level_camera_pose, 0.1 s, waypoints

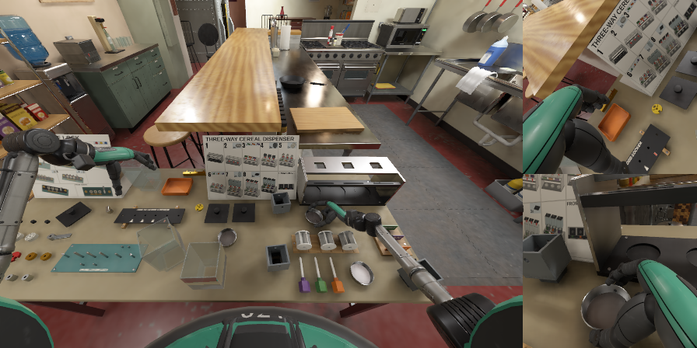R 230 667 403, -71 70 1, -5 -7 100, 66, tips 16 6 125, 24 87 126, 7 86 125, -10 42 56, -22 42 51. L -387 392 370, -1 100 1, -43 0 -90, 96, tips 15 12 123, 21 -106 124, 4 -106 125, -13 -107 122, -28 -104 102. Base. Head 0 45. Camera 1484, 0 71 70, 100 0 0
R558667351429570501495493600066t500500500i500500500m500500500r500500500l500500500 L403598343499600501457500410096t500500500i500500500m500500500r500500500l500500500 B500500500 E500500

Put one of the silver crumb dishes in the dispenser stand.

R558664351428570501495493600051t500512500i500494500m500494499l501499501 E496497
